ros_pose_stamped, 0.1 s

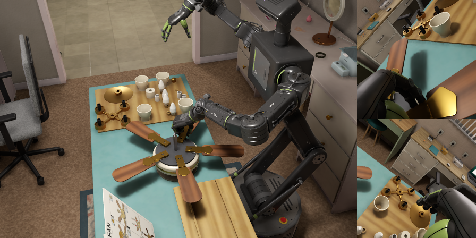R 406 -274 432, 0 0 -100, 100 0 0, 96, tips 15 -12 123, 21 106 124, 4 106 125, -13 107 122, -28 104 102. L 465 64 124, -1 -6 -100, -84 54 -2, 23, tips 15 -25 124, 25 -63 125, 8 -64 125, -10 -41 58, -20 -38 54. Base. Camera 722 1291 1220, -15 -76 -63, -98 22 -4
right_pose: {position: {x: 0.4062, y: -0.2745, z: 0.4323}, orientation: {x: 0.708, y: 0.706, z: 0.000, w: 0.002}}
right_gripper: {position: 0.0960}
right_thumb: {thumb_x: 0.0149, thumb_y: -0.0120, thumb_z: 0.1231}
right_index: {index_x: 0.0211, index_y: 0.1056, index_z: 0.1242}
right_middle: {middle_x: 0.0039, middle_y: 0.1063, middle_z: 0.1253}
right_ring: {ring_x: -0.0126, ring_y: 0.1067, ring_z: 0.1216}
right_little: {little_x: -0.0282, little_y: 0.1044, little_z: 0.1022}
left_pose: {position: {x: 0.4649, y: 0.0638, z: 0.1238}, orientation: {x: 0.481, y: -0.876, z: 0.023, w: 0.021}}
left_gripper: {position: 0.0233}
left_thumb: {thumb_x: 0.0147, thumb_y: -0.0255, thumb_z: 0.1238}
left_index: {index_x: 0.0255, index_y: -0.0634, index_z: 0.1251}
left_middle: {middle_x: 0.0078, middle_y: -0.0642, middle_z: 0.1247}
left_ring: {ring_x: -0.0096, ring_y: -0.0408, ring_z: 0.0576}
left_little: {little_x: -0.0203, little_y: -0.0381, little_z: 0.0541}
base: {forward: 0.0000, left: 0.0000, turn_left: 0.000}

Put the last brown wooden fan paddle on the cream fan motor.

right_pose: {position: {x: 0.4063, y: -0.2744, z: 0.4323}, orientation: {x: 0.708, y: 0.706, z: 0.000, w: 0.002}}
left_pose: {position: {x: 0.4634, y: 0.0624, z: 0.1213}, orientation: {x: 0.481, y: -0.876, z: 0.024, w: 0.016}}
left_gripper: {position: 0.0085}
left_thumb: {thumb_x: 0.0204, thumb_y: -0.0679, thumb_z: 0.1036}
left_index: {index_x: 0.0206, index_y: -0.0421, index_z: 0.1169}
left_middle: {middle_x: 0.0049, middle_y: -0.0439, middle_z: 0.1155}
left_ring: {ring_x: -0.0098, ring_y: -0.0410, ring_z: 0.0570}
left_little: {little_x: -0.0200, little_y: -0.0381, little_z: 0.0548}
base: {forward: -0.0001, left: -0.0001, turn_left: 0.000}
